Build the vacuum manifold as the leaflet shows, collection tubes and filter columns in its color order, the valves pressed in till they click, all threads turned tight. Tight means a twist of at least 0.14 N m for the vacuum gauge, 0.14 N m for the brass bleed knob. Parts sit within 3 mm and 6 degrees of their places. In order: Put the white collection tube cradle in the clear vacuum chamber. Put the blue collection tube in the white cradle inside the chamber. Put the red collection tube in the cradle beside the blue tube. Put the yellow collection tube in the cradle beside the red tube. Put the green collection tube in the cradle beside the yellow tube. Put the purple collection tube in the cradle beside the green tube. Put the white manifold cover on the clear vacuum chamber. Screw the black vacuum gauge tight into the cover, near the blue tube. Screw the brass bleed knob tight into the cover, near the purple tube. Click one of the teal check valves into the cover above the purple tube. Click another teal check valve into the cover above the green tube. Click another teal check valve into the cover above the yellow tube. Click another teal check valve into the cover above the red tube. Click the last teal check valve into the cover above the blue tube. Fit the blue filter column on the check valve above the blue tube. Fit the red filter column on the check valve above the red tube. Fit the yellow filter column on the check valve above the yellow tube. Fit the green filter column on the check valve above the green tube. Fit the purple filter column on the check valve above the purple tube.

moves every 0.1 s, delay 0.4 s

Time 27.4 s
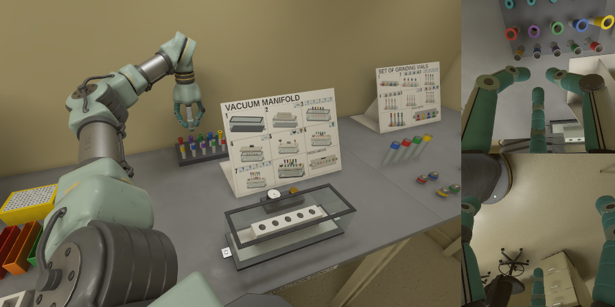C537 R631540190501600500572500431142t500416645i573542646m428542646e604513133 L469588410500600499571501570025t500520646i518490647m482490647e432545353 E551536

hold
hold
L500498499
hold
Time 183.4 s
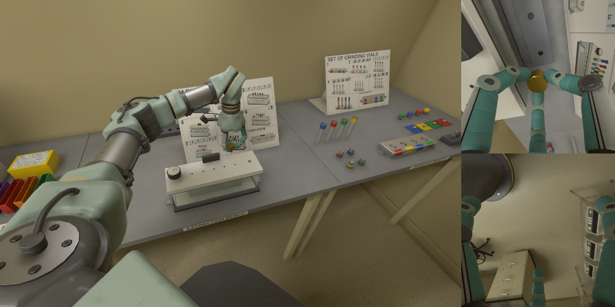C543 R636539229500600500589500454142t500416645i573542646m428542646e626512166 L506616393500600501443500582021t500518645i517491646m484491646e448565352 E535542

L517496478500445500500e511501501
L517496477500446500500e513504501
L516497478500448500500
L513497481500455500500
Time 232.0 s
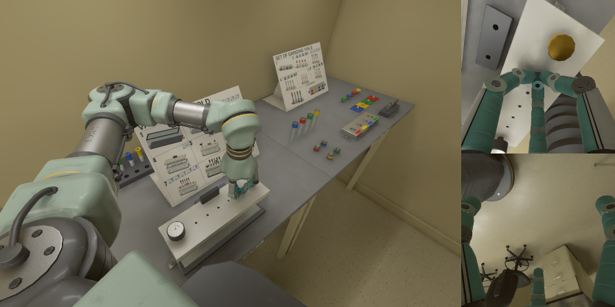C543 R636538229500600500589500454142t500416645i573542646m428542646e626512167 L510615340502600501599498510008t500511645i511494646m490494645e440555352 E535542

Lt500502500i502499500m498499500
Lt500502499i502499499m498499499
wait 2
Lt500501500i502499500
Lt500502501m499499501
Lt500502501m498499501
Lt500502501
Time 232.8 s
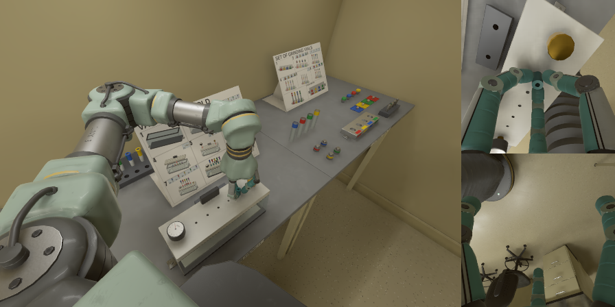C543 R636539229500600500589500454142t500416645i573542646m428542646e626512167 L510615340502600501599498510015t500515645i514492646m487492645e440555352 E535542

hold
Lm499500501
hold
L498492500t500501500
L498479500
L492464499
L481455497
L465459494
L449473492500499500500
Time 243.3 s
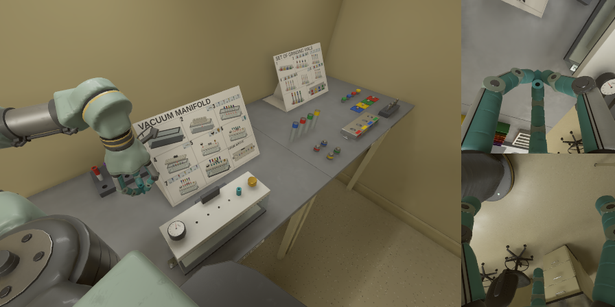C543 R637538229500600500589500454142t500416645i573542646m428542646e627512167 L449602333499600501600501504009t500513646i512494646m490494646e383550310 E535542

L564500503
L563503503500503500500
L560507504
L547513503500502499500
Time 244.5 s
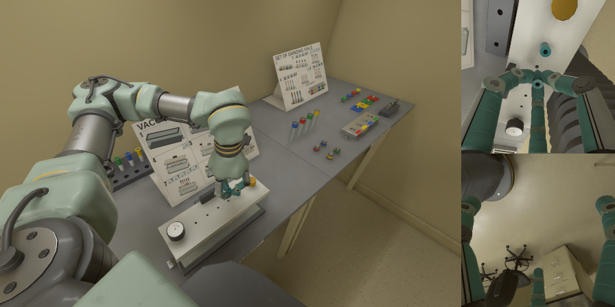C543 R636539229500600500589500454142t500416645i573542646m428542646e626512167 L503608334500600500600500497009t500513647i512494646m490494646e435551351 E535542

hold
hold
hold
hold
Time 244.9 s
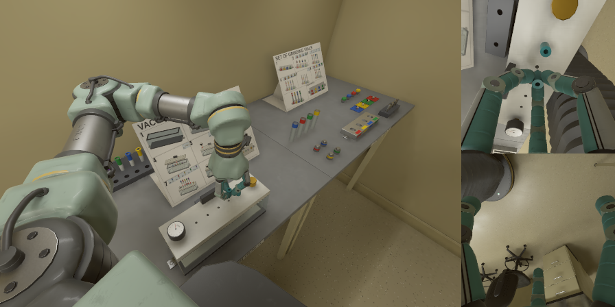C543 R636539229500600500589500454142t500416645i573542646m428542646e626512167 L503608334500600500600500497009t500513647i512494646m490494646e435551351 E535542

L498499500
Lt501491495i489508493m510505494
Lt501493496i490507494m508504495
L498499500t501493496
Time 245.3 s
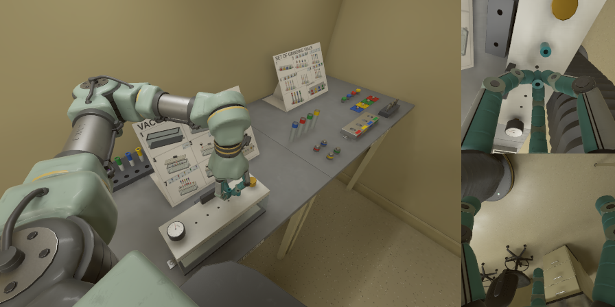C543 R636539229500600500589500454142t500416645i573542646m428542646e626512167 L503608334500600500600500497009t500513646i512493646m490495646e435551351 E535542

Lt501493497i490507494m508504496
hold
L499500499
L499504499501500500500
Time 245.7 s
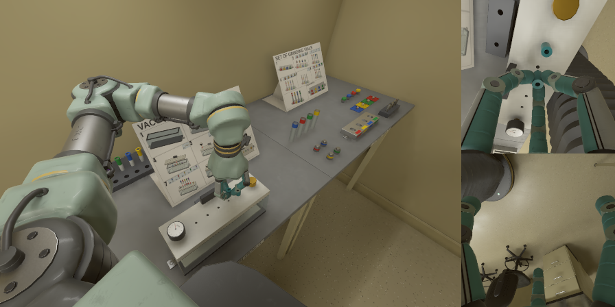C543 R636539229500600500589500454142t500416645i573542646m428542646e626512167 L503608334500600500600500497010t500513646i512493646m490495646e434551351 E535542

L499508498
L499509498t501492496i490507494m509504495
L499508499501500500500
L499507499t501491496i490508494m510504495
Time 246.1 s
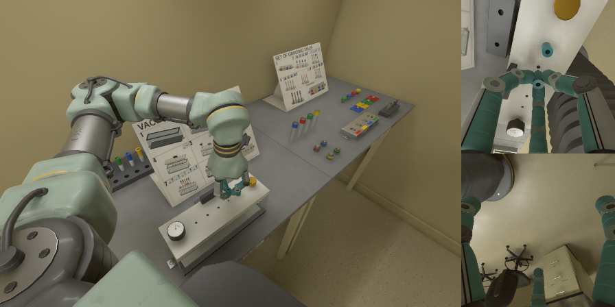C543 R636539229500600500589500454142t500416645i573542646m428542646e626512167 L503608334500600500600500497010t500514647i511493646m489495646e434551350 E535542

L499506499t501491496
L499504499t501491496m510505495
Lt501490495i488508493m511506494
Lt501489495i486508492m512508493
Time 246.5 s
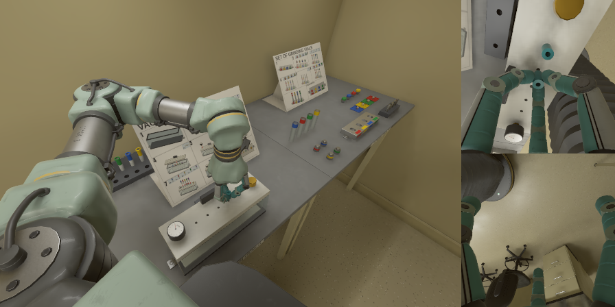C543 R636539229500600500589500454142t500416645i573542646m428542646e626512167 L503611334500600501600500497010t500514646i512493646m489494646e434553351 E535542

Lt501489495i486507492
Lt501489495m511508493
Lt501487493i483508490m514510491
L499502500t501481489i475513483m521514484
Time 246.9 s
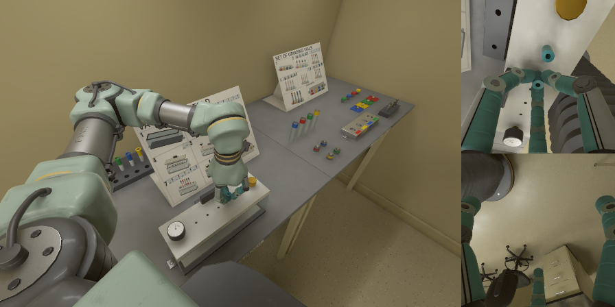C543 R636539229500600500589500454142t500416645i573542646m428542646e626512167 L503613334500600502600500497010t500513646i512495646m490493646e434554351 E535542

L499504500t501480488i474514482m523515483
L499506499t501480488i474514481
L498507499t501480488
L498507499
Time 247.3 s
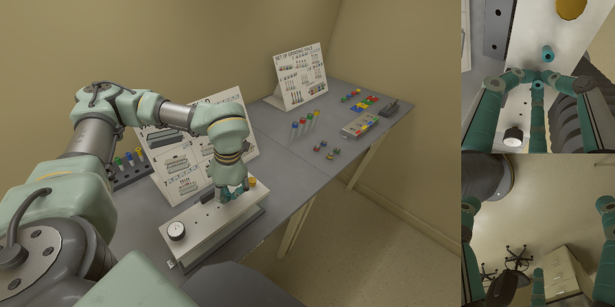C543 R636539229500600500589500454142t500416645i573542646m428542646e626512167 L503613334500600502600500497009t500513646i512494646m491494646e434554351 E535542

L498508500
L498509500
L498510500t501481489i474513482
hold
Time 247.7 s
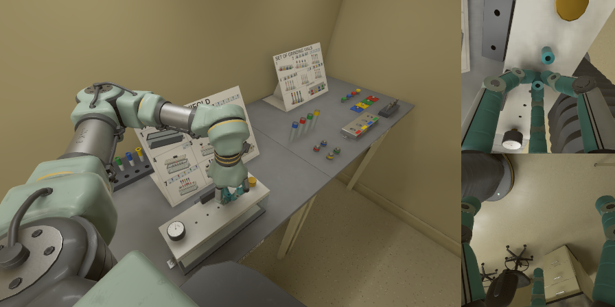C543 R636539229500600500589500454142t500416645i573542646m428542646e626512167 L503614334500600502600500497008t500512646i512494646m491494646e435554351 E535542

hold
L498502499
L498499499
L498497499
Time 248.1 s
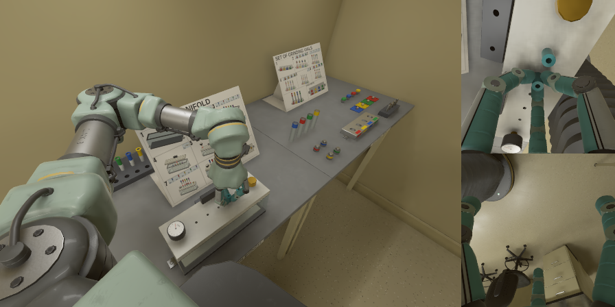C543 R636539229500600500589500454142t500416645i573542646m428542646e627512167 L503616334500600502600500497008t500512646i511494646m491494645e435555351 E535542

L498497499t501481489i474513482m522516483
L498497499t501481489
Lt501481489
Lt501480489
Lt501480489
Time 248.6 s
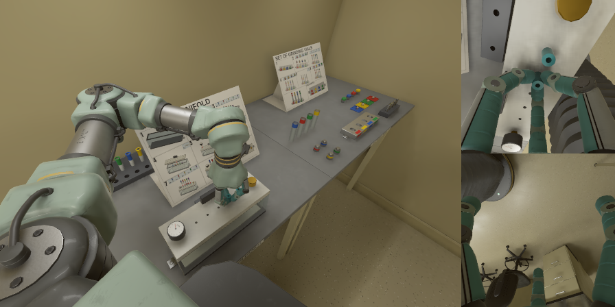C543 R636539229500600500589500454142t500416645i573542646m428542646e626512167 L503615334500600502600500497008t500512646i511494646m491494646e434555351 E535542

Lt501480489
Lt501480488
Lt501480488i474512482
Lt501480488
Lt501480488
Lt501485491i480510487m517512488
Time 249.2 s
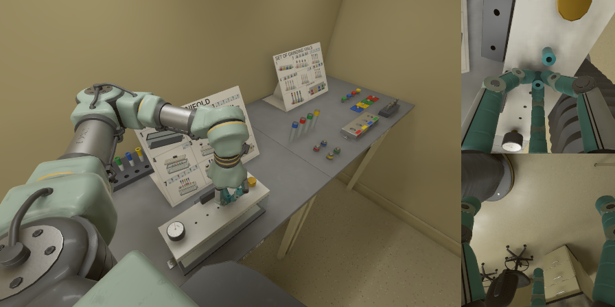C543 R636539229500600500589500454142t500416645i573542646m428542646e626512167 L503615334500600501600500497008t500513646i511494646m490494646e434555350 E535542

Lt500495498i493504497m506504497
Lt500501500i501500500m499500500
Lt500502500i502499500m498499500
Lt500503499i502498499m497499499
Li502498499m498499499
Lt500502500m498499500
Lm498498500
Li501499501m497498501
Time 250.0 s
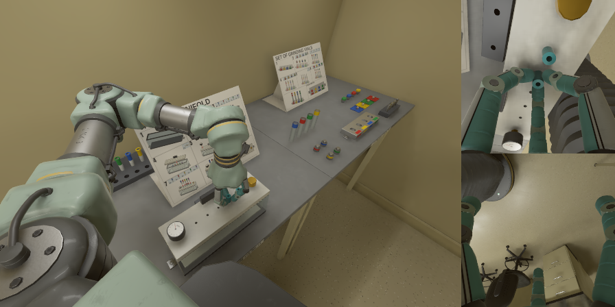C543 R636539229500600500589500454142t500416645i573542646m428542646e626512167 L503615334500600501600500497013t500515647i514493646m489493646e434555350 E535542

hold
Lt500501500
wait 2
L499486500
L497472500
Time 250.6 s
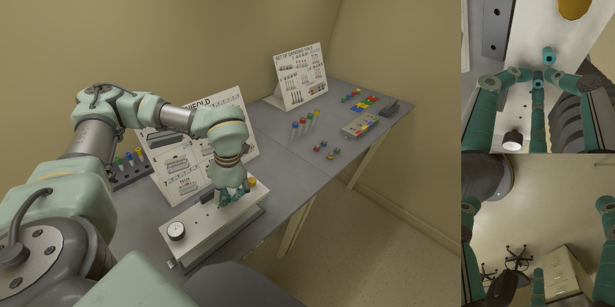C543 R636539229500600500589500454142t500416645i573542646m428542646e626512167 L503615334500600501600500497020t500518646i516491647m485491646e434555350 E535542

L487458501
L474455501500499500500
L457465503
L445480504500498500500
L437494505500497500500
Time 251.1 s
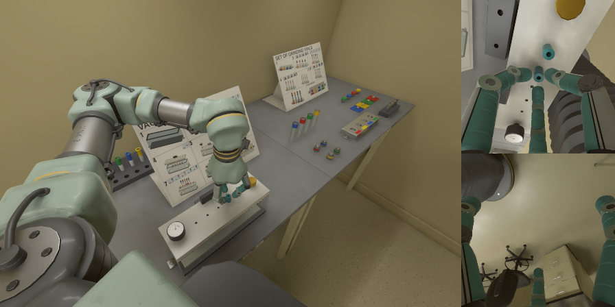C543 R636539229500600500589500454142t500416645i573542646m428542646e626512167 L502609334500600502600500497021t500518646i516491647m485491646e434553350 E535542

L434500506500497500500
L434502506500497500500
L435502507500497501500
L436502509500497501500
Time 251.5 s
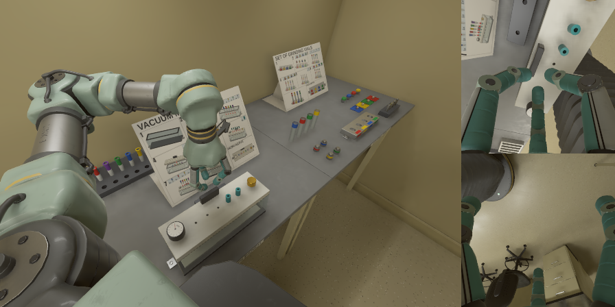C543 R636539229500600500589500454142t500416645i573542646m428542646e626512167 L487598335501600502600499498021t500518646i516491647m484491646e420546345 E535542

L437502512500497501500
L438502517500497500500
L439502520500497500500
L441502526499497501500e480503466
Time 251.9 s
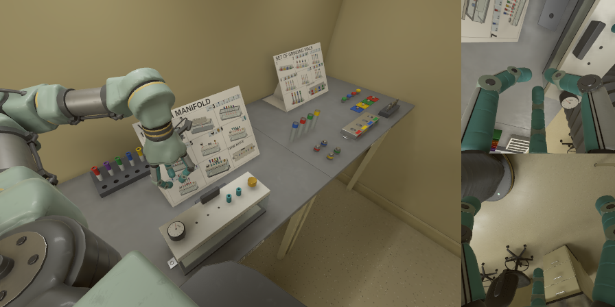C543 R636538229500600500589500454142t500416645i573542646m428542646e627512167 L462599339501600502600499502021t500518646i516491647m484491646e393549323 E535542

L443501530499497501500e487502477
L446501535499497501500e493500487
L449501538500497501500e497498495
L452502542e502498504
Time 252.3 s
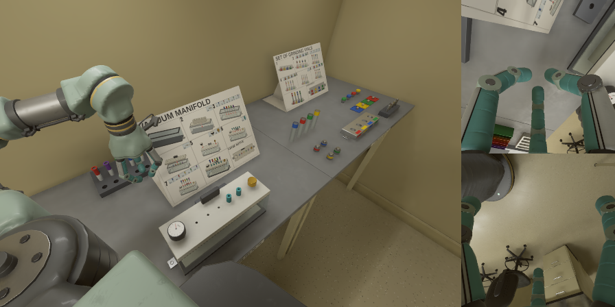C543 R637538229500600500589500454142t500416645i573542645m428542646e627512167 L443600345501600501600499506021t500518646i516491647m484491646e383550310 E535542

L454502544501498501500
L457502547500497501500
L459501549
L461501550501497501500
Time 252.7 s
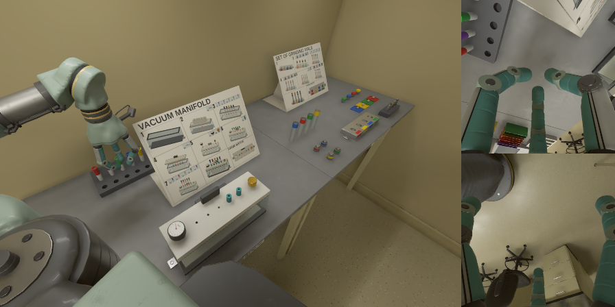C543 R637538229501600500589500454142t500416645i573542646m428542646e627512167 L424601358500600500600500510021t500518646i516491647m484491646e380550303 E535542

L462502550
L463508549501497500500
L466517545
L474532534501498501500
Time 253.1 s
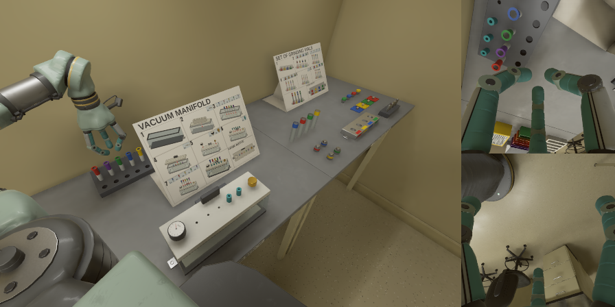C543 R637538229501600500589500454142t500416645i573542646m428542646e627512167 L408602375500600499599500513021t500518646i516491647m484491646e383549308 E535542

L484544522
L492546511
L498538504
L500522500
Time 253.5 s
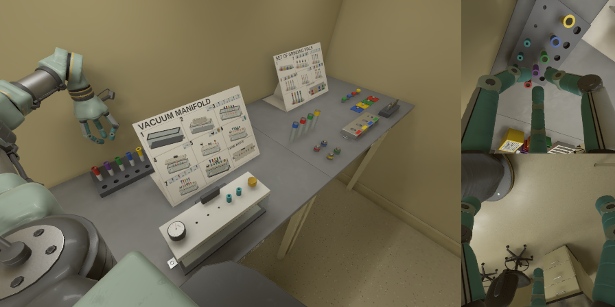C543 R637538229501600500589500454142t500416645i573542646m428542646e627512167 L395606392501600499599499516021t500518646i516491647m484491646e391549320 E535542

hold
hold
L501499498
hold
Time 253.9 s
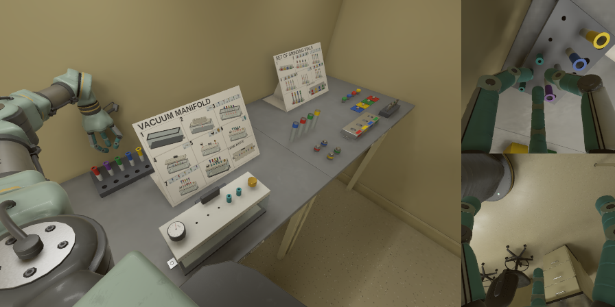C543 R636538229501600500589500454142t500416645i573542646m428542646e627512167 L392622396500600499599500516021t500518646i516491647m484491646e396553326 E535542

hold
L500498499
hold
hold
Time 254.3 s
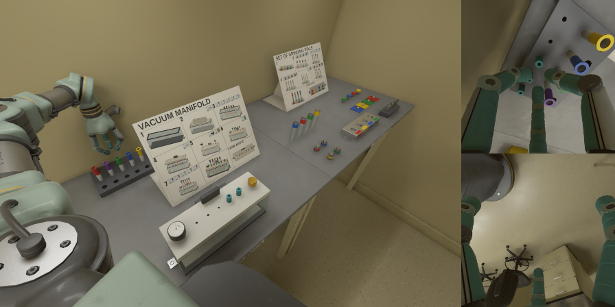C543 R636538229501600500589500454142t500416645i573542646m428542646e627512167 L392623396500600500599500516021t500518646i516491647m484491646e396553326 E535542

hold
hold
hold
L502498498
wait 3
L500503498
L500508498
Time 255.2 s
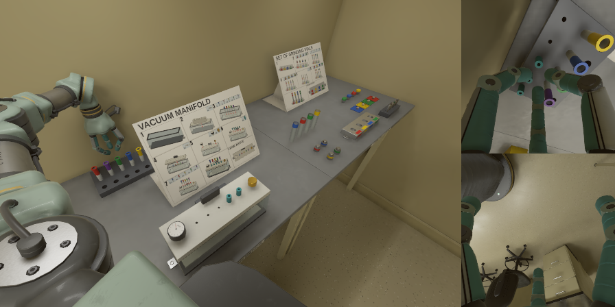C543 R636538229501600500589500454142t500416645i573542645m428542646e627512167 L392623396500600500599500516021t500518646i516491647m484491646e396553326 E535542

L500516498
L501521499
L500525499
L500525499
L500521498
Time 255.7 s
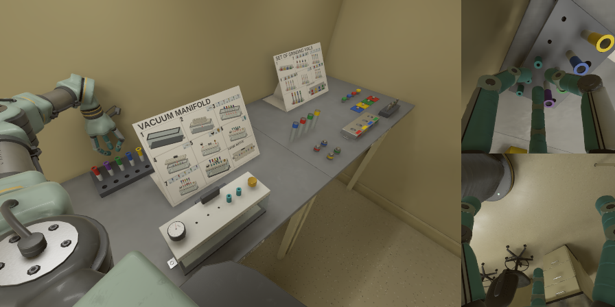C543 R636538229501600500589500454142t500416645i573542646m428542646e627512167 L392624396499600500599501516021t500518646i516491647m484491646e396553326 E535542

L500515498501500499500
L500508498
hold
L500499499500500500500
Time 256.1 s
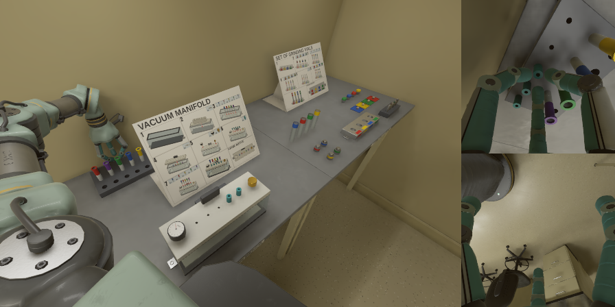C543 R636538229501600500589500454142t500416645i573542646m428542646e627512167 L392633396499600500599501516021t500518646i516491647m484491646e398556328 E535542

L500498499t500496500i496502500m503502500
Lm504502500
Lt500496500i495502500
Lt500496500i495502500m504502500
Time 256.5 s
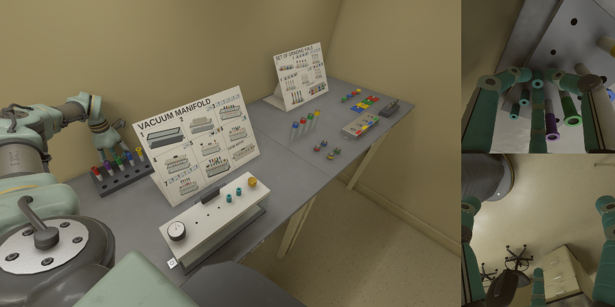C543 R636538229501600500589500454142t500416645i573542645m428542646e627512167 L393638396500600500599500517021t500518646i516491647m484491646e399557328 E535542

Lt500496500i499500500m504503500
Lt500498499i496503498m504502498
Lt500494496i491506494m509505494
Lt500492495i487508492m511507492
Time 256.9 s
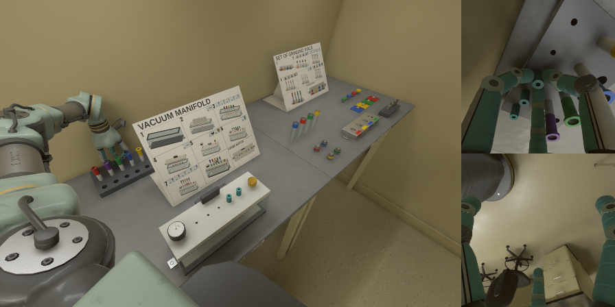C543 R636538229501600500589500454142t500416645i573542646m428542646e627512167 L393638396500600500599500516014t500515646i513493647m487492646e399557329 E535542

Lt500493496i490505494m508505495
hold
hold
L500485499
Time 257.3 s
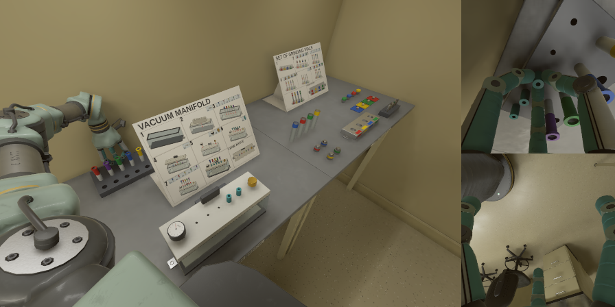C543 R636538229501600500589500454142t500416645i573542646m428542646e627512167 L393638396500600500599500516011t500514646i512494646m489493646e399557329 E535542

L500470499
L501452498
L502442496
L506437490500501500500
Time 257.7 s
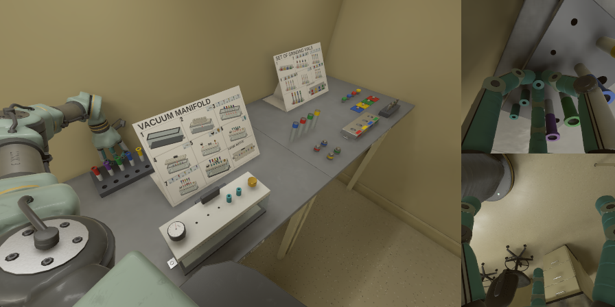C543 R636538229501600500589500454142t500416645i573542646m428542646e627512167 L393638396500600500599500516010t500514646i511494646m489493646e399557329 E535542

L511439482500503500500t500492496i490506494m510506494
L518448470500506500500t500491496i488507494m511507494
Re501500502 L525459460500509500500t500490495i488508493m512507493e477494470
L530473452499511500500
